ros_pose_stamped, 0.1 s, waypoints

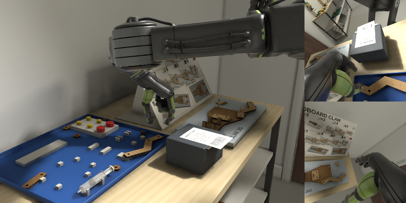R 422 62 361, 0 0 -100, 100 0 0, 96, tips 15 -12 123, 21 106 124, 4 106 125, -13 107 122, -28 104 102. L 384 395 80, -4 2 -100, 41 91 0, 19, tips 15 -24 125, 16 -70 125, 6 -44 74, -10 -40 67, -22 -39 59. Base. Camera -465 675 450, 90 -28 -33, -29 -96 0
right_pose: {position: {x: 0.4219, y: 0.0619, z: 0.3610}, orientation: {x: 0.707, y: 0.707, z: -0.001, w: 0.000}}
right_gripper: {position: 0.0960}
right_thumb: {thumb_x: 0.0149, thumb_y: -0.0120, thumb_z: 0.1231}
right_index: {index_x: 0.0211, index_y: 0.1056, index_z: 0.1242}
right_middle: {middle_x: 0.0039, middle_y: 0.1063, middle_z: 0.1253}
right_ring: {ring_x: -0.0126, ring_y: 0.1067, ring_z: 0.1216}
right_little: {little_x: -0.0282, little_y: 0.1043, little_z: 0.1022}
left_pose: {position: {x: 0.3837, y: 0.3950, z: 0.0804}, orientation: {x: -0.208, y: -0.978, z: -0.006, w: 0.023}}
left_gripper: {position: 0.0186}
left_thumb: {thumb_x: 0.0149, thumb_y: -0.0235, thumb_z: 0.1246}
left_index: {index_x: 0.0155, index_y: -0.0704, index_z: 0.1250}
left_middle: {middle_x: 0.0064, middle_y: -0.0438, middle_z: 0.0742}
left_ring: {ring_x: -0.0099, ring_y: -0.0403, ring_z: 0.0666}
left_little: {little_x: -0.0217, little_y: -0.0392, little_z: 0.0592}
base: {forward: 0.0000, left: 0.0000, turn_left: 0.000}

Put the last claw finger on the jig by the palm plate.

right_pose: {position: {x: 0.4221, y: 0.0613, z: 0.3608}, orientation: {x: 0.707, y: 0.707, z: 0.000, w: 0.000}}
left_pose: {position: {x: 0.3733, y: 0.4269, z: 0.0625}, orientation: {x: -0.205, y: -0.978, z: -0.006, w: 0.024}}
left_gripper: {position: 0.0185}
left_thumb: {thumb_x: 0.0149, thumb_y: -0.0231, thumb_z: 0.1246}
left_index: {index_x: 0.0154, index_y: -0.0705, index_z: 0.1250}
left_middle: {middle_x: 0.0066, middle_y: -0.0438, middle_z: 0.0736}
left_ring: {ring_x: -0.0099, ring_y: -0.0403, ring_z: 0.0668}
left_little: {little_x: -0.0211, little_y: -0.0391, little_z: 0.0583}
base: {forward: 0.0001, left: 0.0001, turn_left: 0.000}
